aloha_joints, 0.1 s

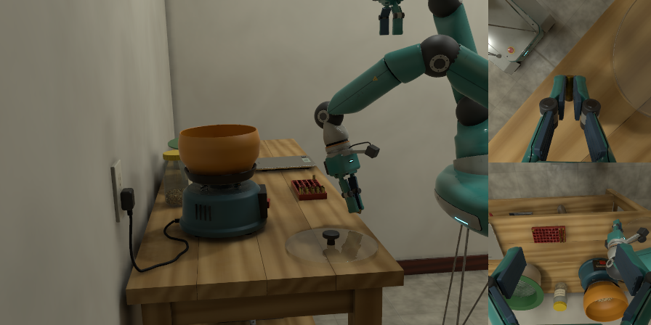R joints -41 15 64 -16 113 36, 360 -91 1319, 0 0 -100, 0 100 0, 96. L joints -17 54 80 -30 74 -15, 509 112 913, -22 26 -94, 77 64 0, 8. Torso joints 566. Camera 844 1356 1331, -5 -97 -23, -100 6 -4
[-0.298, 0.946, 1.395, -0.523, 1.284, -0.256, 0.08, -0.714, 0.267, 1.114, -0.286, 1.981, 0.629, 1.00, 0.566]

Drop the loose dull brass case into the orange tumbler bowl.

[-0.331, 0.951, 1.293, -0.537, 1.408, -0.367, 0.00, -0.714, 0.267, 1.114, -0.286, 1.980, 0.628, 1.00, 0.566]
